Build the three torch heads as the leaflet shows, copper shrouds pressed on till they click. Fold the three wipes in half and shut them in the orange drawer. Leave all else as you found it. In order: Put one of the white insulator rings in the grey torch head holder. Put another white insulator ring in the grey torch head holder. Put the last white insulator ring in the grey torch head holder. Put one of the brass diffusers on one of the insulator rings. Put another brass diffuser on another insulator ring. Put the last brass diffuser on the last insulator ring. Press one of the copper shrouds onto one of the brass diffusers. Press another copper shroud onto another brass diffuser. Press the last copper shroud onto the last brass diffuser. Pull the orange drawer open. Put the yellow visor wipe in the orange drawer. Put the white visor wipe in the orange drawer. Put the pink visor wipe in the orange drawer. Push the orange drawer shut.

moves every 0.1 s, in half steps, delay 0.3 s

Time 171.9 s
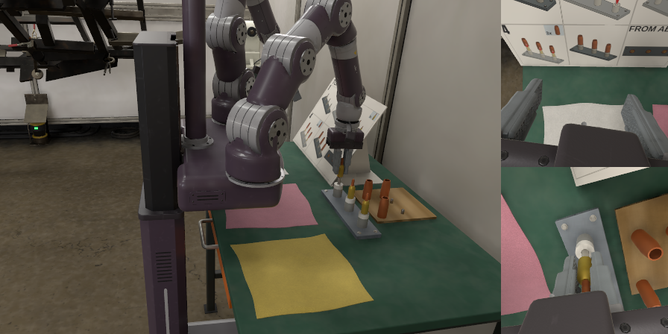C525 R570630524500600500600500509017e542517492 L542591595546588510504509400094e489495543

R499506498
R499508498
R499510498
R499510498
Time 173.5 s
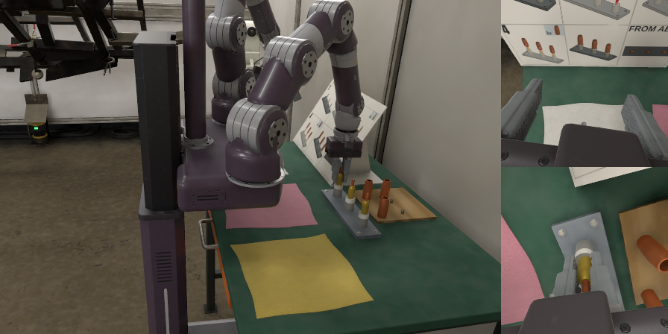C525 R570636524500600500600500509017e544521494 L542591595546588510504509400094e489495543

hold
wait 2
R499478498
R499454498
R500432497
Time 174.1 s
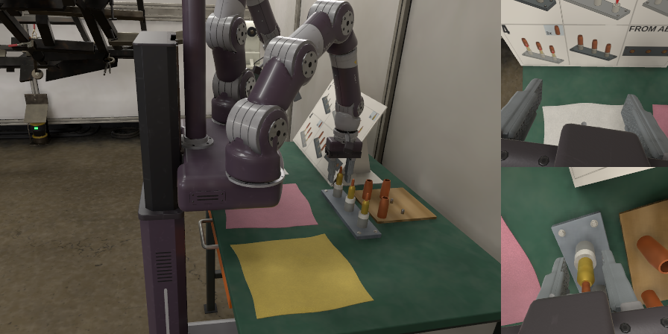C525 R570637524500600500600500509040e544522494 L542591595546588510504509400094e489495543

R502424496500502500500
R514440495500512500500
R527468493498524501500
R538488495500532500500
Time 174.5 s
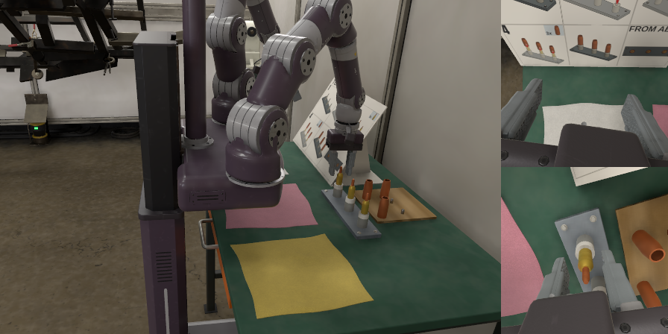C525 R570629524500600500600500509040e542517491 L542591595546588510504509400094e489495543

R543498495500536500500
R541504493500536500500
R540508494500536500500
R540514494500536500500
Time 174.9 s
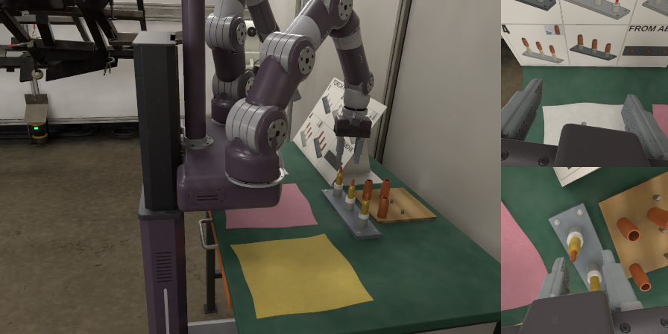C525 R574620523500600500600500497040e541513488 L542591595546588510504509400094e489495543

R540520494500534500500
R540526494500534497500
R538528495500532497500
R527530496500520500500
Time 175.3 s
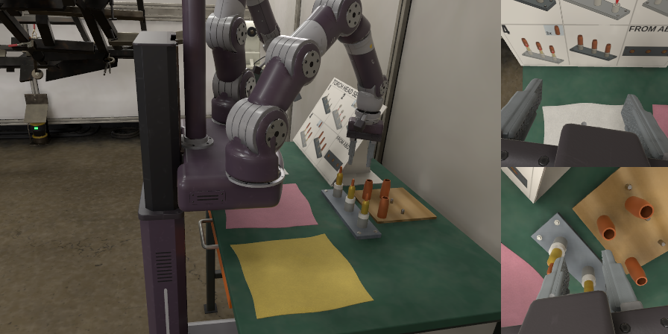C525 R584622522500600500595500468040e547517488 L542591595546588510504509400094e489495543

R515530497
R503520498
R499506498500500497500
hold
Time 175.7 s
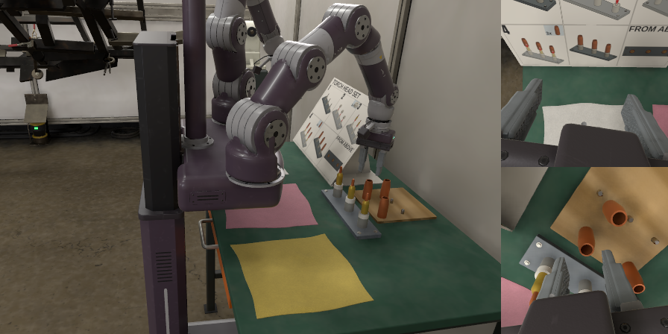C525 R592628522499600500586500449040e553524489 L542591595546588510504509400094e489495543

hold
hold
hold
R499508498
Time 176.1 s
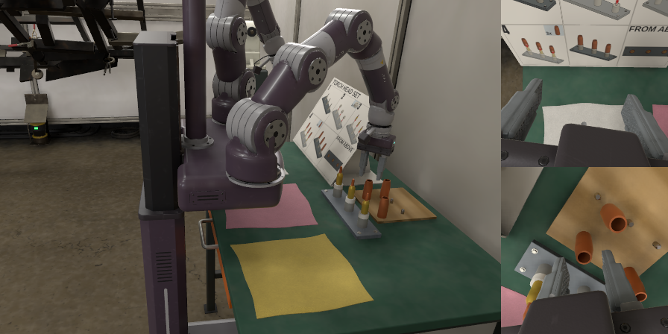C525 R592631522500600500586500448040e554526490 L542591595546588510504509400094e489495543

R499520498
R499530498
R499538498
R499540498
R499540498
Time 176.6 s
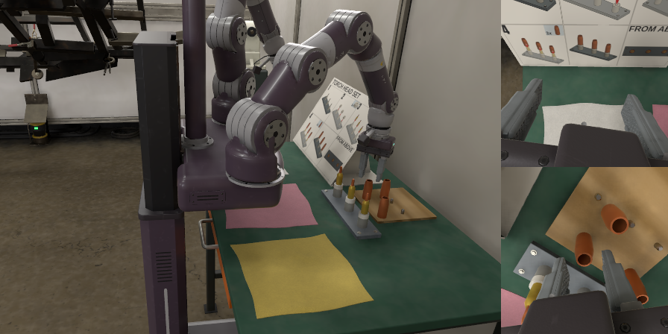C525 R592633522500600500586500448040e555527490 L542591595546588510504509400094e489495543

R499532498
R496522498
R499508498
hold
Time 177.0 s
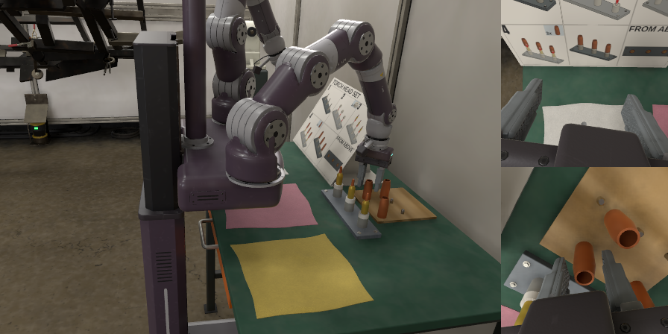C525 R593642522500600500586500448040e557532492 L542591595546588510504509400094e489495543

R499498498
R498498497501498502500
hold
R499498498500500500500
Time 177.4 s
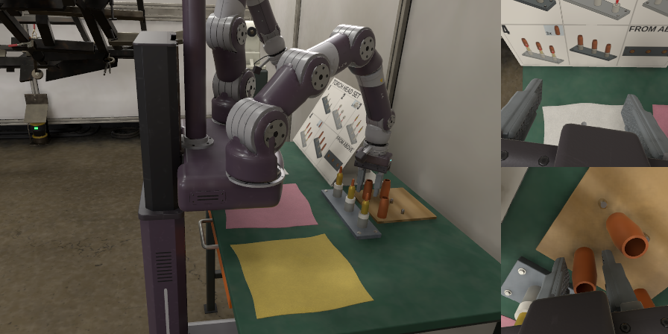C525 R593645522500600500586500448040e558534493 L542591595546588510504509400094e489495543

hold
hold
R499498498500500500460
hold
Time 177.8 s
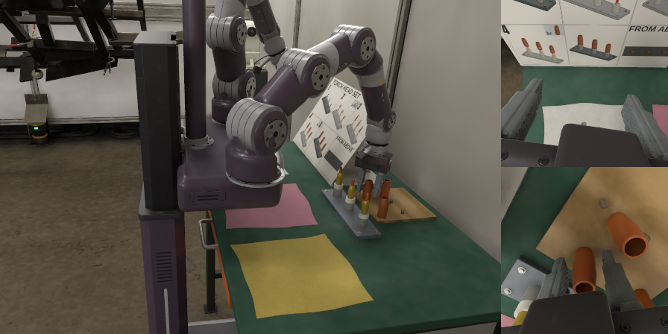C525 R593645522500600500586500449040e558535493 L542591595546588510504509400094e489495543

hold
hold
hold
hold
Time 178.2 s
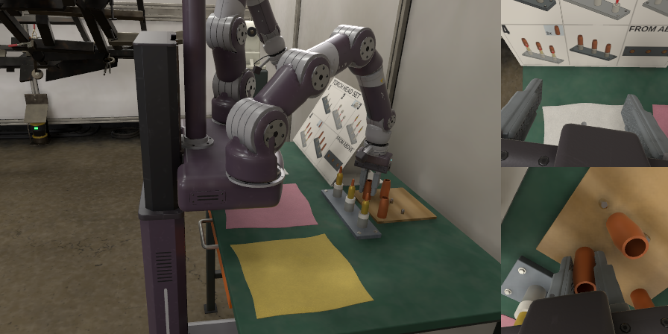C525 R593645522500600500586500449024e558535493 L542591595546588510504509400094e489495543

R499478498
R496454498
R494430499502500499500
R489414498
R483408497
R474410498
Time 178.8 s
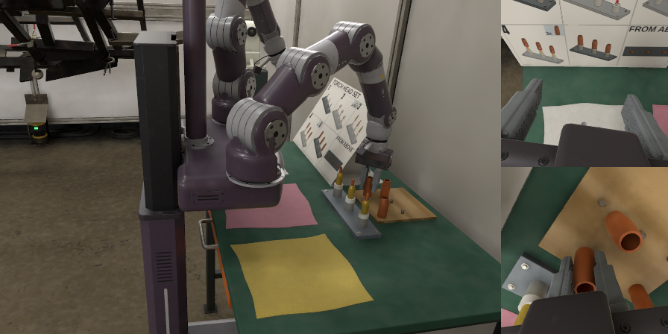C525 R593641522500600500586500449024e557532492 L542591595546588510504509400094e489495543

R461426500
R447444501
R428468499
R418488499
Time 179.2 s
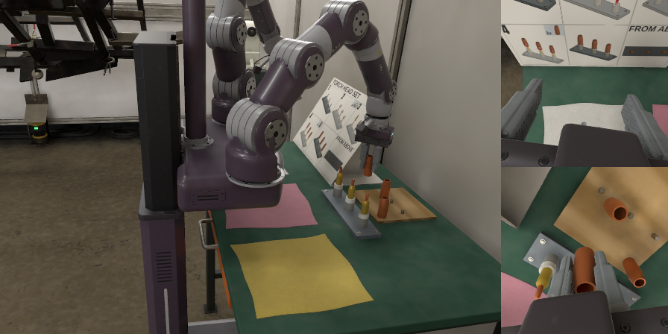C525 R590625522501600501586500449024e549519487 L542591595546588510504509400094e489495543

R431508499
R454516501
R477512499
hold
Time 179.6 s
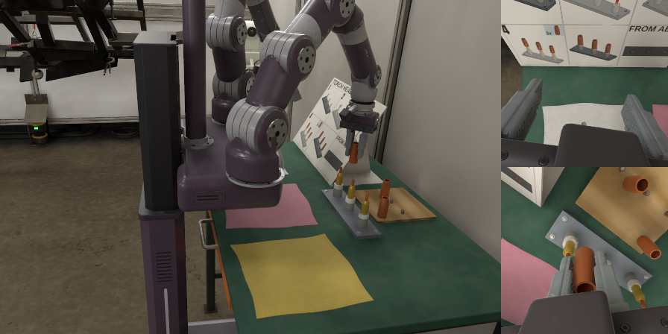C525 R576615522501600501586500449024e540511485 L542591595546588510504509400094e489495543

hold
hold
hold
R500502500
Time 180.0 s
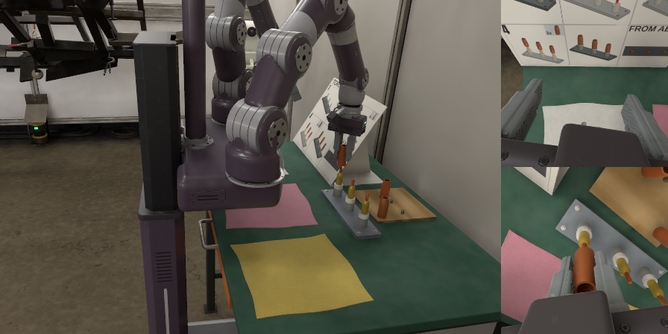C525 R570618522500600501586500449024e537510486 L542591595546588510504509400094e489495543

R500506500
R500508500
R500508500
R499510498
R499510498
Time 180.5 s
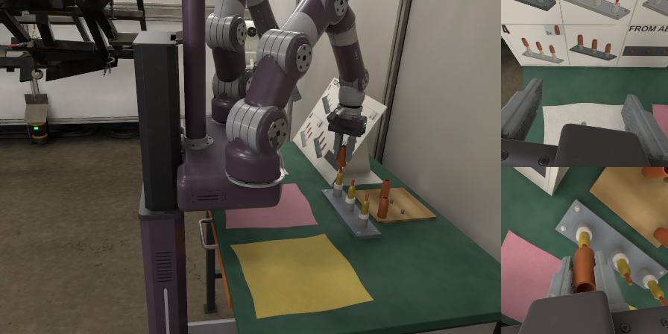C525 R570619522500600500586500449024e538511486 L542591595546588510504509400094e489495543

R499510496
R500510497
R499510498
R499510498
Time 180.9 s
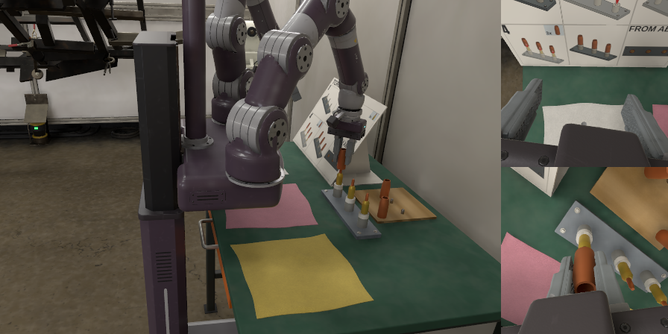C525 R570621523500600501586500449024e539512487 L542591595546588510504509400094e489495543

R499510498
R499510498
R498510497
R498510497
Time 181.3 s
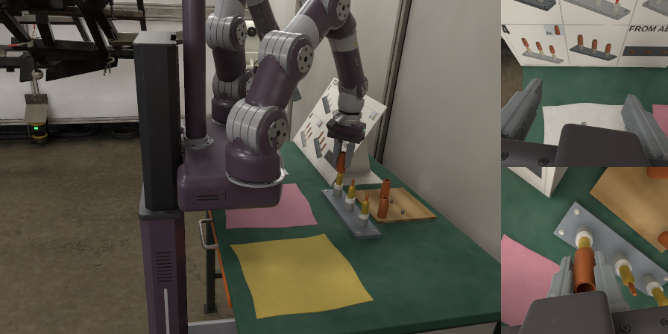C525 R570623523500600500586500449024e540514488 L542591595546588510504509400094e489495543

R499508498
R499508498
R499510498
R499510498
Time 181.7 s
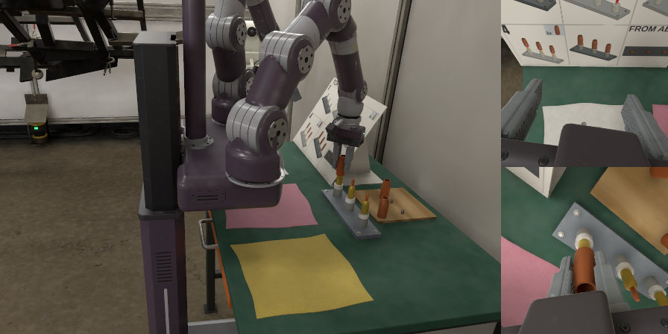C525 R570626522500600500586500449024e541515489 L542591595546588510504509400094e489495543

R500510497
R500510497
R498508497
R498508497
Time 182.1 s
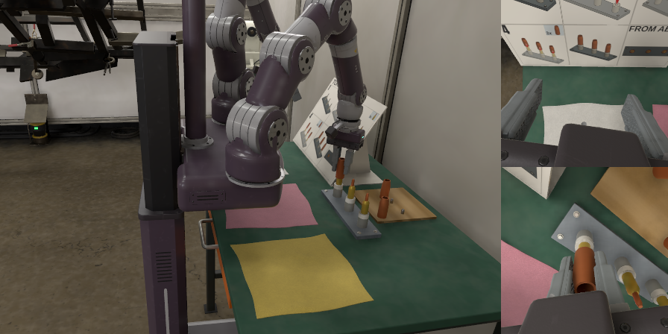C525 R570628523500600500586500449024e541516490 L542591595546588510504509400094e489495543

R498506497
R499506498
R499504498
R499504498
